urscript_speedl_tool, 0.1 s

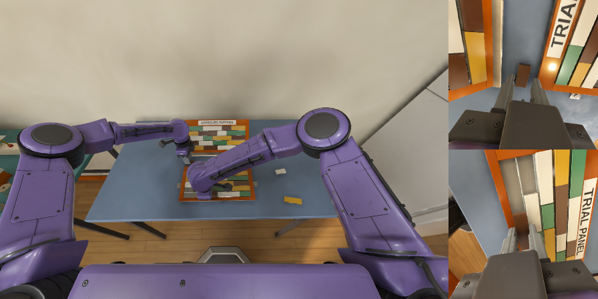R -71 622 255, 0 99 15, -1 -15 99, 22. L -183 624 433, 0 100 0, -3 0 -100, 31. Base. Head 0 52. Camera 666, 0 78 62, 100 0 0

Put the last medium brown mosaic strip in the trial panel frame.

speedl(in_tool([-0.003, -0.010, 0.026, 0.00, 0.00, 0.00]), a=5) # right
rq_move(217) # right
speedl(in_tool([0.004, -0.003, 0.041, 0.00, 0.00, 0.00]), a=5) # left
rq_move(171) # left
set_base([0.000, 0.000, 0.00])
set_head([0.00, 0.00])
